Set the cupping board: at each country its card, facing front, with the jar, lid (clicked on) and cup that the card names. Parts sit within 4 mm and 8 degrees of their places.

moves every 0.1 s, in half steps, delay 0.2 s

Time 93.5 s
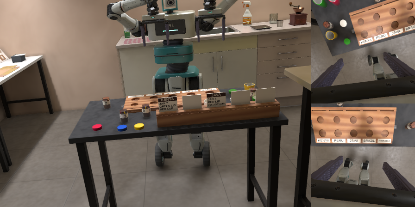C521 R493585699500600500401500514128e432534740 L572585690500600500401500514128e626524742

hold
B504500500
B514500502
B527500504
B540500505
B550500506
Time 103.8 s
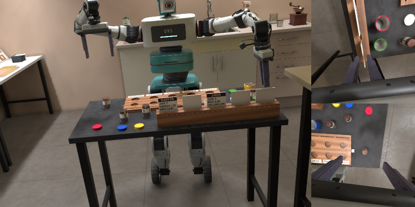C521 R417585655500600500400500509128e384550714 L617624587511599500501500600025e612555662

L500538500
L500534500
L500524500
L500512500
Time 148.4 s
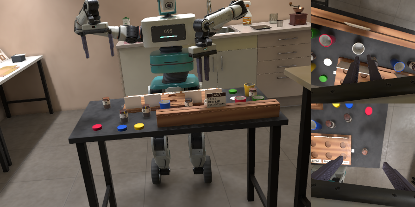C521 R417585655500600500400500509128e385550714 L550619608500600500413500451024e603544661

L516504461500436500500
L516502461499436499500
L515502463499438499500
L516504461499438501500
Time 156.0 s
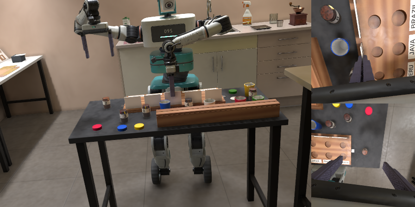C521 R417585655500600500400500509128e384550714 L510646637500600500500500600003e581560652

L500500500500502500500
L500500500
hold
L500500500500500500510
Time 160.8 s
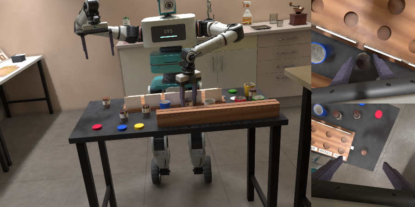C521 R417585655500600500402500481128e384551714 L530655627495599509587500550056e598571654

hold
hold
hold
L500480500
L500456500
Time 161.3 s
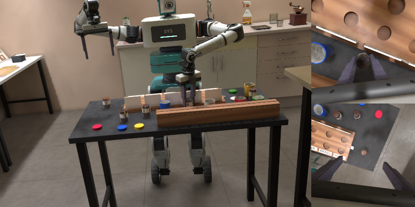C521 R417585655500600500402500481128e384551714 L530655627495599509587500550042e598571654

L497426503e503458503
L492404509e501448504
L485396519e496450504
L475402533e490454504
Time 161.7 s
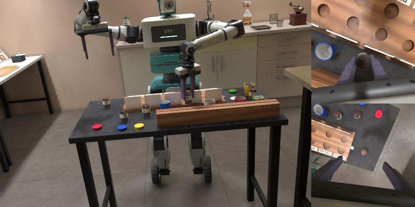C521 R417585654500600500402500481128e384551714 L528637628495600508587500550042e599564655

L459426553e480458502
L447454569
L440496577
L442534573
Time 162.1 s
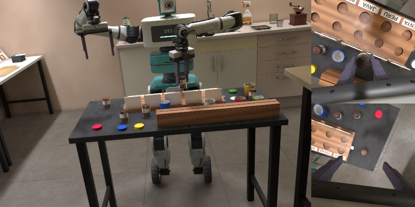C521 R417585655500600500402500481128e384551714 L520624638495600508587500550042e595555655

R500500500 L456570556e465524488
Re501494504 L471590537e474536489
L485586519e486540491
L494570508e492534494
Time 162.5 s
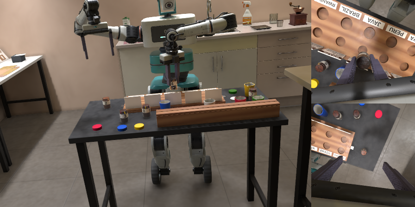C521 R417586655500600500402500481128e385550714 L511637650496600509587499550042e587559653

L499544501
L500520500
hold
hold
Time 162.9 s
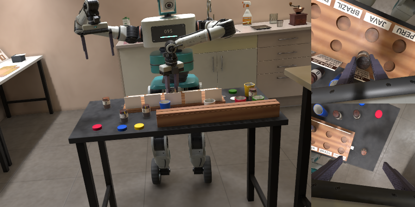C521 R417585655500600500402500481128e385550714 L510647652495599509587500550042e586565652

L500500500
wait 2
L500504500
L500508500
L500514500
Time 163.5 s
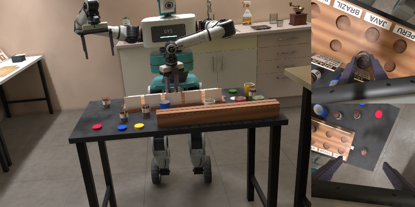C521 R417585655500600500402500481128e385550714 L510648652495599509587500550042e586565652

L500518500
L500520500
L500518500
hold
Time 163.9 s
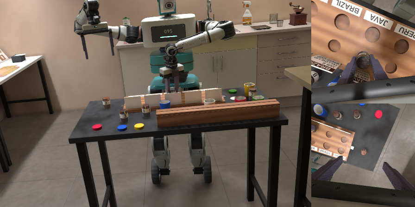C521 R417585655500600500402500481128e385550714 L510652652495599509587500550042e586567651

L500502500
hold
hold
L500500500500500500518
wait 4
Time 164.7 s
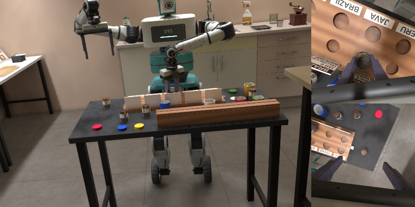C521 R417585655500600500402500481128e385550714 L510653652495599509587500550045e586568651

hold
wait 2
L500484500
L501462499
L510436491
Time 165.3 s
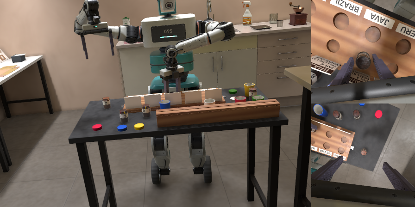C521 R417585655500600500402500481128e385550714 L510653652495599509587500550060e586567651

L522420480499498499516e524456508
L542430460499494499500e539456514
L563450441496490498500e552474516
L575472431495490497500e559490517
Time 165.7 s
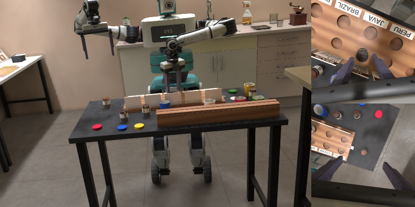C521 R417585655500600500402500481128e384550714 L513638648495600508586500551060e591559653

L579484427496490496500e553496517
L579494427496490496500e543500515
L578500425496490496500e540504515
L576506426496488496500e533506513
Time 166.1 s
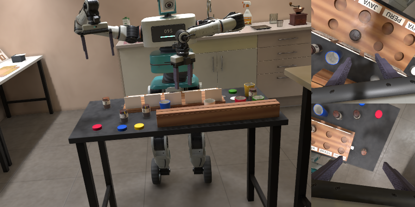C521 R417585655500600500402500481128e384550714 L530632633497600505582500558076e603558657

L578512428496488496500e529510512
L575524431495490497500e524514508
L567536437495492497500e514514504
L545540460e510518502
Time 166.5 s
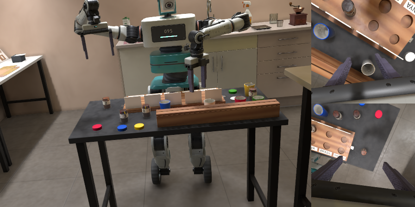C521 R417585655500600500402500481128e384550714 L547634618499600502576500564076e609560660

L522536480499498499500
L507522493
hold
hold
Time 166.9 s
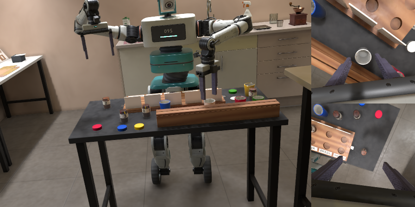C521 R417585655500600500402500481128e384550714 L555642610500600501574500567076e610564660

hold
L497518500
L496536501
L499544501
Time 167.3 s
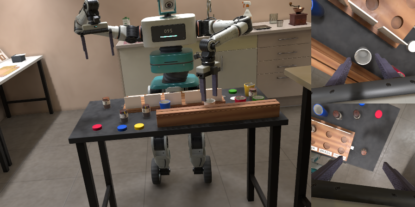C521 R417585655500600500402500481128e384550714 L555644610500600500575500567076e610564659

L500536500
L501520501
L500506500
hold
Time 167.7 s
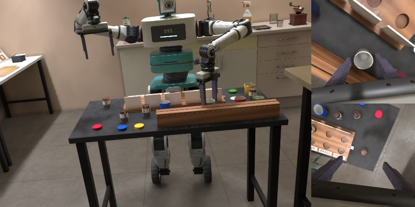C521 R417585655500600500402500481128e384550714 L555651610500600500575500567076e610568659

L500500500500500500478
hold
hold
hold
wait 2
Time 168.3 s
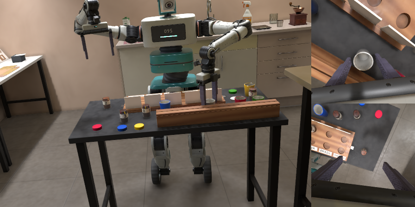C521 R417585655500600500402500481128e384550714 L555651610500600500574500567068e610568659

hold
hold
L500480500
L497458503
L485430513e501462504
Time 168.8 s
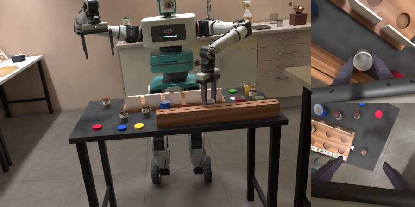C521 R417585655500600500402500481128e384550714 L555648610500600500574500567057e610568659

L469414528500498500500e496452504
L449418542500496500500
L436434557500494500500
L425452567500492500500
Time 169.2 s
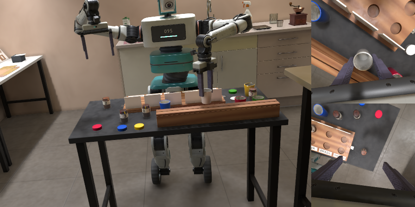C521 R417585655500600500402500481128e385550714 L548633616500600500573500568057e609559660

L420466569501492499500e461472489
L418476570503494500500e451474487
L417484572501494501500e448480487
L416492575500492500500e443484487
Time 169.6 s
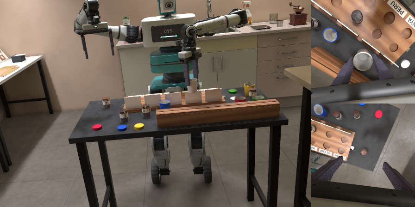C521 R417585655500600500402500481128e385550714 L529625632500600500569500572057e601553657

L415496576500492500500e436484488
L414500574501494501500e431490489
L415506573501494501500e425492492
L417514572501492501500e420496494
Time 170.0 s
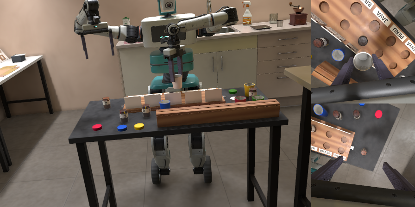C521 R417585655500600500402500481128e385550714 L510624649501600500565500576057e586550655

L417522572501492501500e418500498
L421532571501494501500e413508502
L425544567500494500500
L434554559499494501500
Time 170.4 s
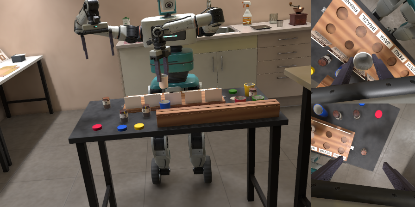C521 R417586655500600500402500481128e385550714 L494629662501600500561499579057e568549654

L443560548500496503500
L467550529
L488534511
L499518501
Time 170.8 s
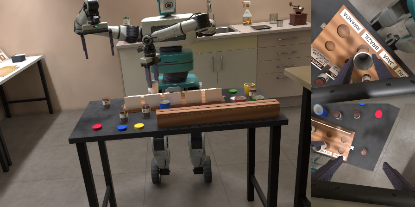C521 R417585655500600500402500481128e385550714 L483641672501600500559500581057e553556655

L500510500
hold
hold
hold
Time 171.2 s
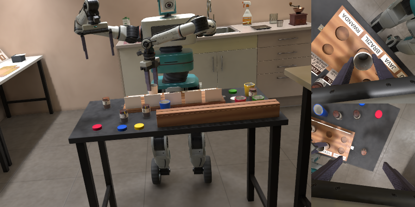C521 R417585655500600500402500481128e385550714 L482644673500600500559500581057e553557655

L500504500
L500510500
L500514500
L500518500e496502501
L500520500
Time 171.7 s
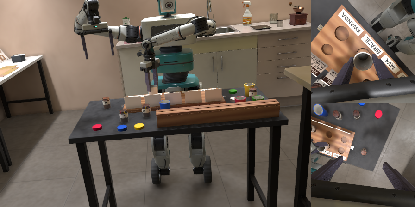C521 R417585655500600500402500481128e385550714 L482646673500600500559500581057e552558655

L500516500
L500510500
hold
hold
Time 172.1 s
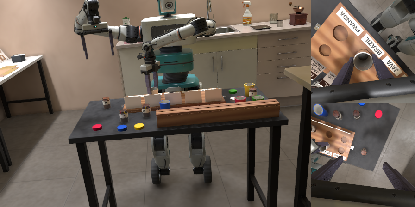C521 R417585655500600500402500481128e385550714 L482649673500600500559500581057e552559655

L500500500500500500517
hold
hold
hold
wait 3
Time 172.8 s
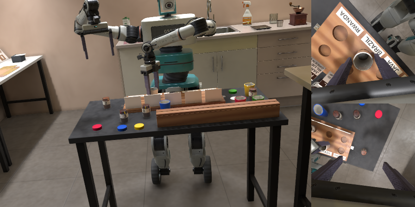C521 R417585655500600500402500481128e385550714 L482649673500600500559500581074e552559655

hold
L500482500
L503462497500500500503
L523448487500496500500
L550446474500490500500
L574460463501478501500e587470489
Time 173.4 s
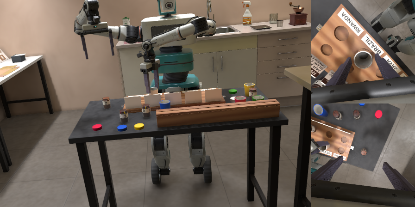C521 R417585655500600500402500481128e385550714 L484642671500600500558500581074e555556655

L589476455503464503500e602480492
L592488453504450504500e611486498
L592494453503440506500
L590496454503436506500
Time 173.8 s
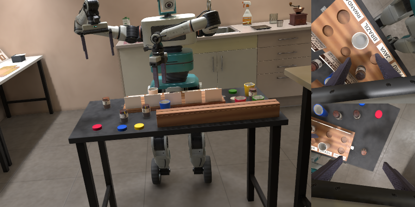C521 R417585655500600500402500481128e384550714 L500636664497600501540500591077e577551653

L589496453503436506500
L591498451500438506500e602496530
L591500451500438506500e598494538
L591500451500436506500e591504542
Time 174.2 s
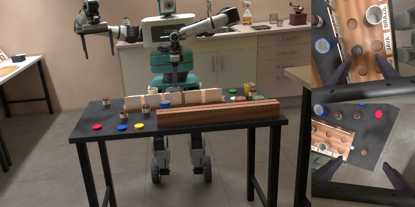C521 R417585655500600500402500481128e384550714 L520635654491600500493500600077e601551658

L592500450497436505500e584508546
L592500450496438504500
L592500450496438504500
L592502450496438504500
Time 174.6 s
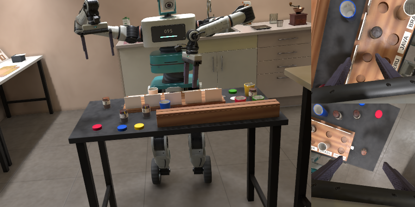C521 R417585655500600500402500481128e384550714 L540635643488599493448499585077e621552669

L592502450494438503500
L594502449494436503500e546512545
L594502449493436501500e536506540
L595502450493438501500
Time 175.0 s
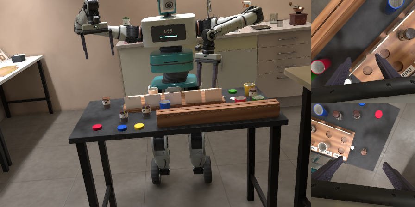C521 R417585655500600500402500481128e384550714 L563636631490598483411499546077e633556679

L596504452493438501500
L598504450492436500500
L598504450493436498500
L596506452493438498500e507500510
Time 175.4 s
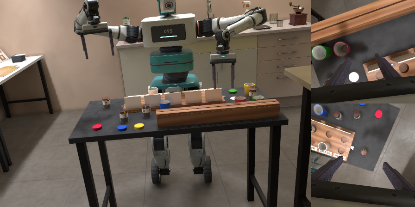C521 R417585655500600500402500481128e385550714 L584636620499597475400499499077e639559687

L596508452492442497500
L596510452493454495500
L592514456497466497500
L570516467497482500500
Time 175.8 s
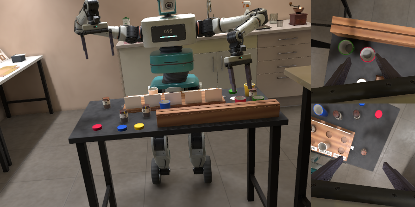C521 R417585655500600500402500481128e385550714 L605638610512596473409500458077e640560688

L544518480499494499500
L519512491499498499500
hold
L500500500
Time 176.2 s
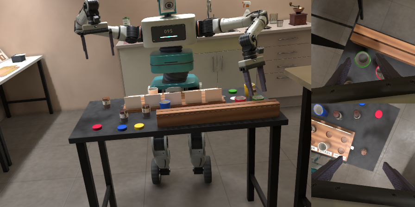C521 R417585655500600500402500481128e385550714 L616641605515595474413500450077e640562688

hold
hold
L499508501
L500520503
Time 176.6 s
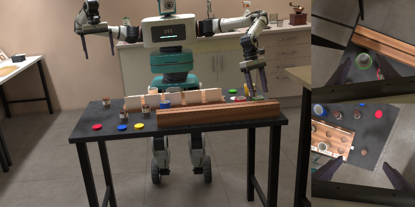C521 R417585655500600500402500481128e385550714 L616641605515595473413500450077e640562688

L500532503
L500540500
L499534499e495502491
L500524500
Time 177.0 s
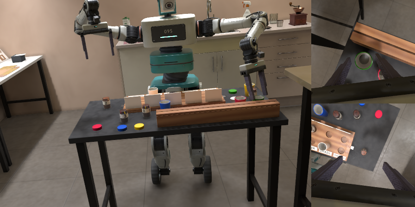C521 R417585655500600500402500481128e385550714 L616648605515595473413500450077e640564687

L500510500
hold
hold
L500500500500500500477
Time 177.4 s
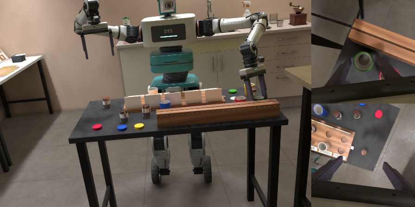C521 R417585655500600500402500481128e384550714 L616651605515595473413500450077e640564686

hold
hold
hold
hold
hold
